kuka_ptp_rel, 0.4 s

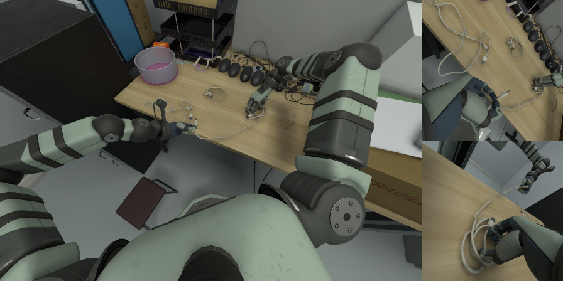R joints 120 39 -6 67 -41 -72 -94, 469 -374 763, -9 0 -100, -15 99 2, 29, tips 13 17 105, 17 59 106, 3 58 105, -10 53 102. L joints 93 37 83 120 35 6 41, 415 -69 832, -26 -93 -25, -66 -1 75, 0, tips 14 -31 91, 17 -43 92, 5 -37 53, -8 -37 47. Torso joints 568. Camera 116 -22 1283, 45 -16 -88, -33 -94 0

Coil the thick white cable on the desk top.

R: PTP_REL {A1 -8.68, A2 -4.42, A3 5.62, A4 -12.15, A5 -5.90, A6 -17.24, A7 -12.34}
R: GRIP(25.8)
R: SET_thumb({thumb_x 0.5, thumb_y 1.5, thumb_z 0.0})
R: SET_middle({middle_x 0.0, middle_y -1.0, middle_z -0.1})
L: PTP_REL {A1 3.38, A2 -7.20, A3 -0.08, A4 -2.35, A5 7.15, A6 0.56, A7 12.26}
